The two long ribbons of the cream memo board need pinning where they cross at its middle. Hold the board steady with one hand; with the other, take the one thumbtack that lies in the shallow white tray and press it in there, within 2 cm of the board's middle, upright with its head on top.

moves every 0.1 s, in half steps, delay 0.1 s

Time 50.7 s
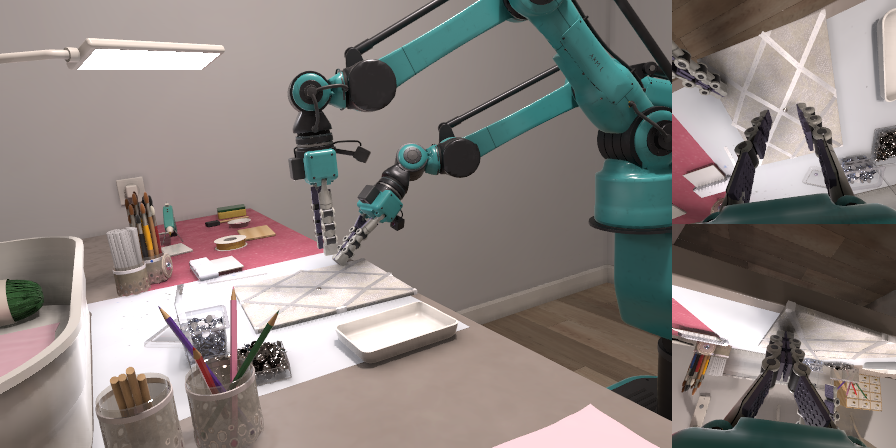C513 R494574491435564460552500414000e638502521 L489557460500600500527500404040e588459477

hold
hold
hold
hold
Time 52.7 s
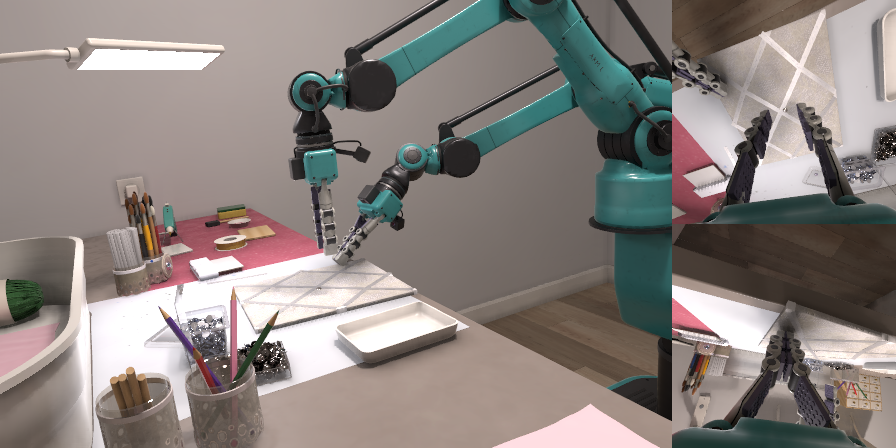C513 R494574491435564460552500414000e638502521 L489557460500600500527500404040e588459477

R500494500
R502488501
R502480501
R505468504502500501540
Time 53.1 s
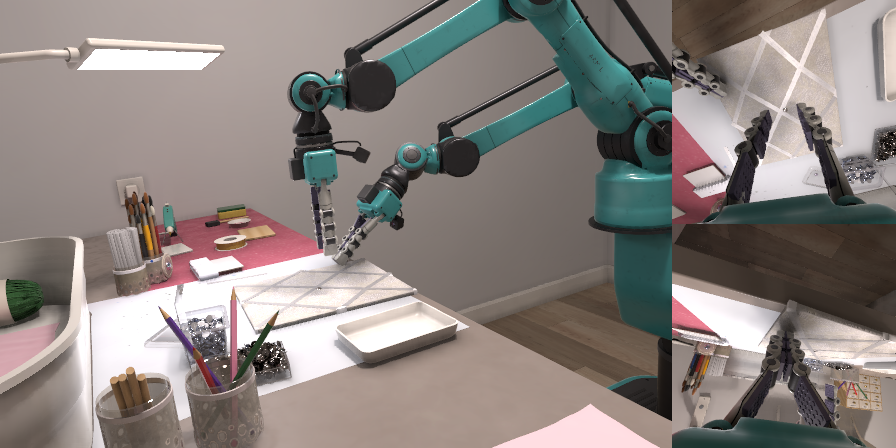C513 R494573491435564460552500414000e638502521 L489557460500600500527500404040e588459477

R510456509
R515446518
R522440528
R528438537
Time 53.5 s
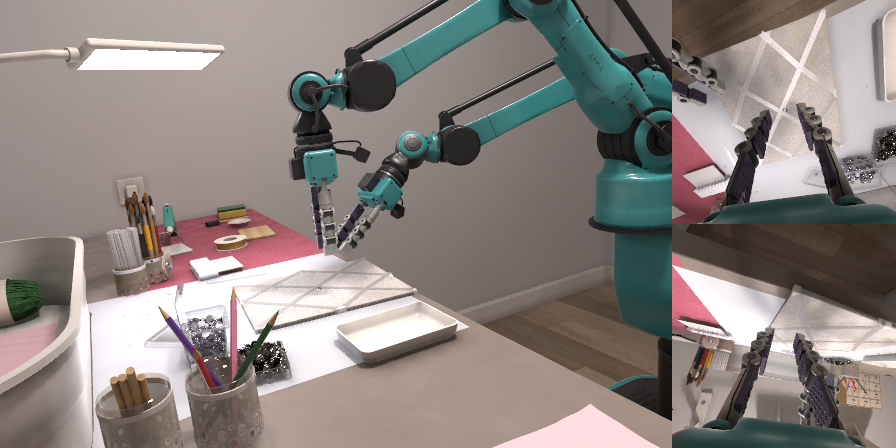C513 R495567493435565461552500414040e639498521 L489557460500600500526500404040e588459477

R528446537
R523458531
R515474520
hold
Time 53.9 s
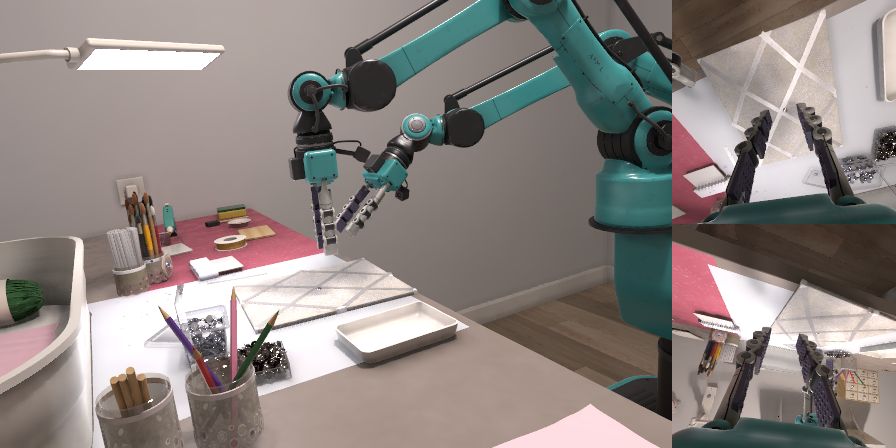C513 R499559499435565461552500414040e643489524 L489557460500600500527500404040e588459477

hold
hold
hold
hold
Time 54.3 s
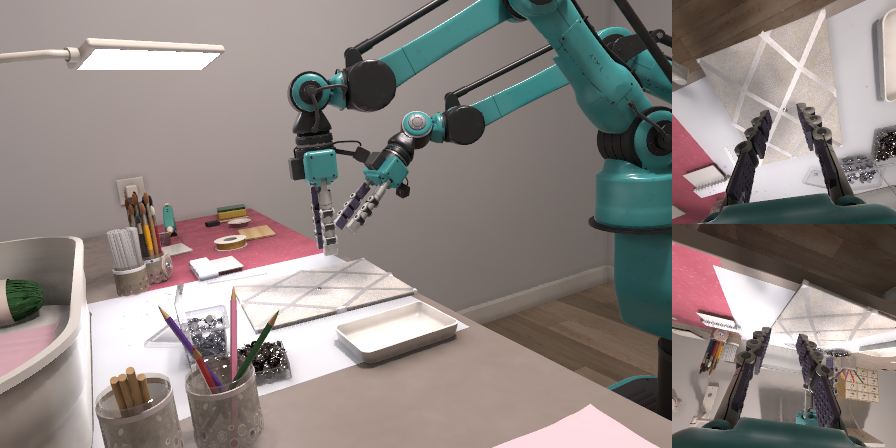C513 R500558500435565461552500414040e644487525 L489557460500600500527500404040e588459477

hold
hold
hold
hold
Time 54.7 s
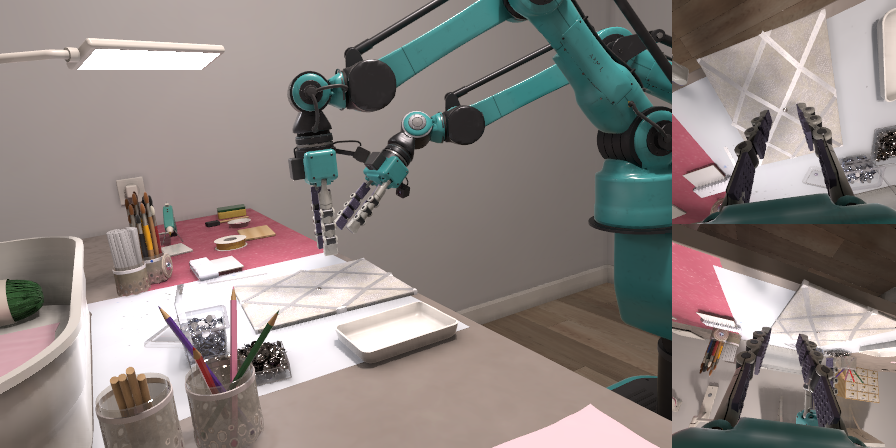C513 R500558500435565461552500414040e644487525 L489557460500600500527500404040e588459477

hold
hold
hold
hold
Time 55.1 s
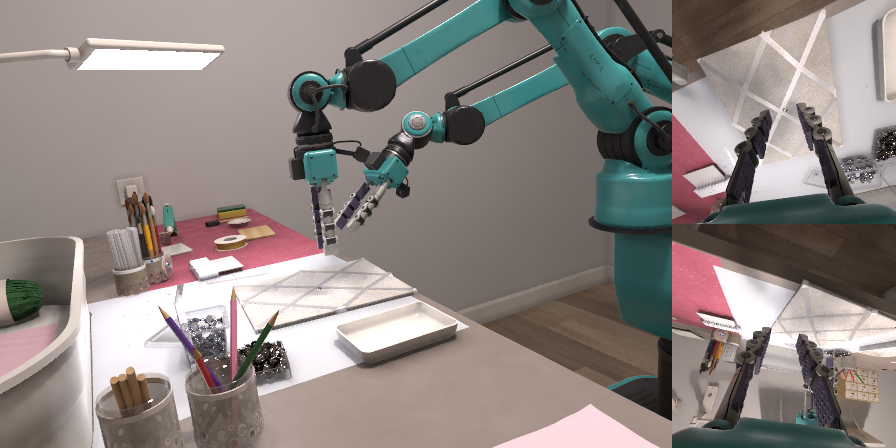C513 R500558500435565461552500414040e644487525 L489557460500600500527500404040e588459477

hold
hold
hold
hold
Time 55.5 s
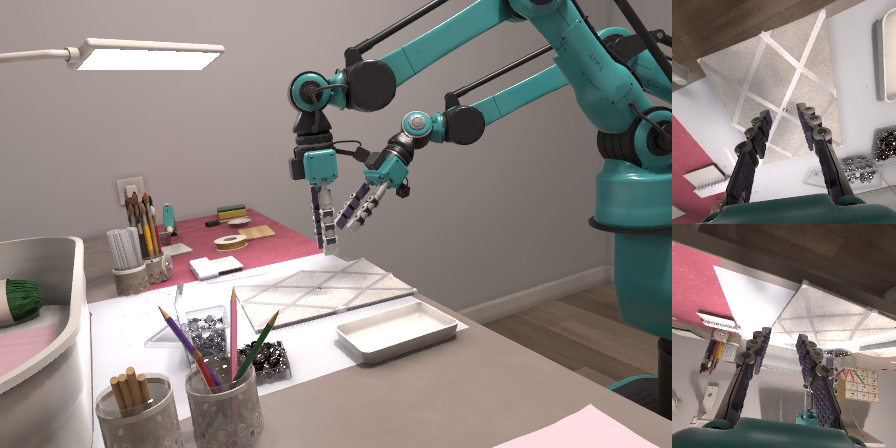C513 R500558500435565461552500414040e644487525 L489557460500600500527500404040e588459477

hold
hold
hold
hold
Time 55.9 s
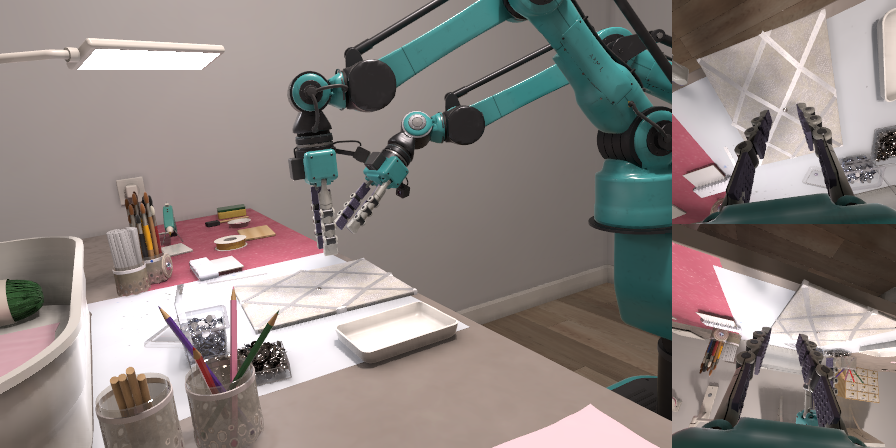C513 R500558500435565461552500414040e644487525 L489557460500600500527500404040e588459477

hold
hold
hold
hold
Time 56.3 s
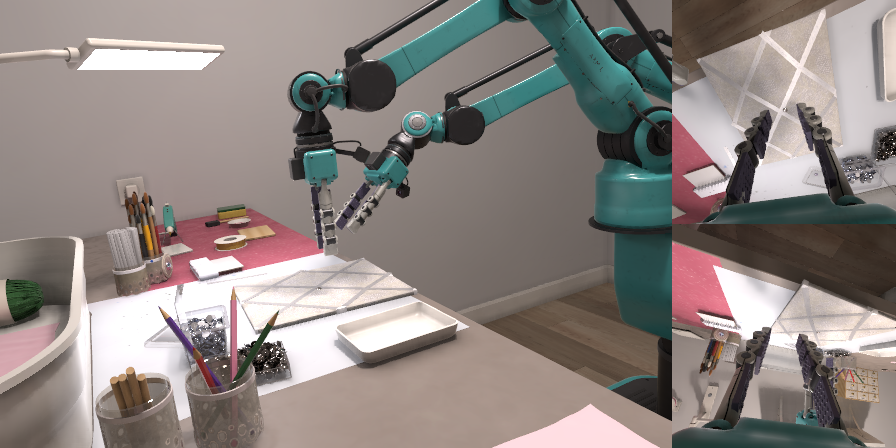C513 R500558500435565461552500414040e644487525 L489557460500600500527500404040e588459477

done
